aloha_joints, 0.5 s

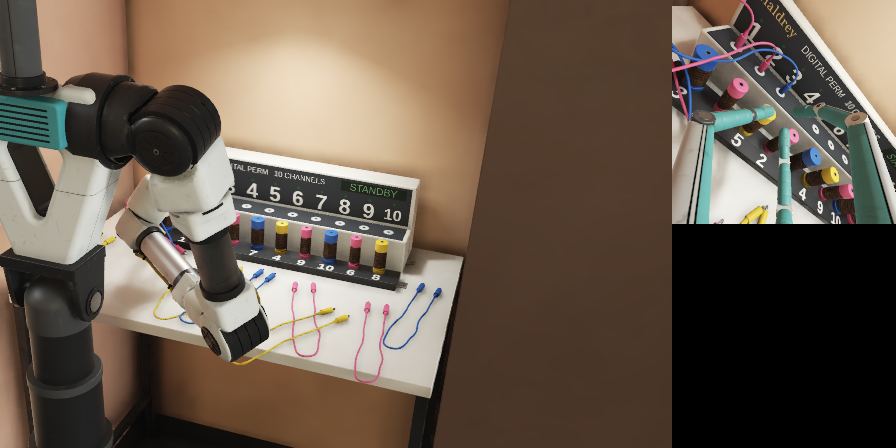R joints 12 13 -54 107 -40 -67 137, 605 -2 144, 92 0 -39, 11 -96 26, 26, tips 0 -21 199, 16 10 199, -16 10 199. Torso joints 494. Base. Camera -886 -646 864, 88 19 -43, 25 -97 8
[0.201, 0.226, -0.944, 1.874, -0.704, -1.166, 2.386, 0.15, 0.000, -0.021, 0.199, 0.016, 0.010, 0.199, -0.016, 0.010, 0.199, 0.494, 0.000, 0.000, 0.000]

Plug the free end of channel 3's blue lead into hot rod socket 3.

[0.330, 0.341, -0.937, 2.212, 0.092, -1.702, 1.804, 0.15, 0.000, -0.020, 0.199, 0.017, 0.010, 0.200, -0.016, 0.010, 0.199, 0.495, 0.000, 0.000, 0.000]
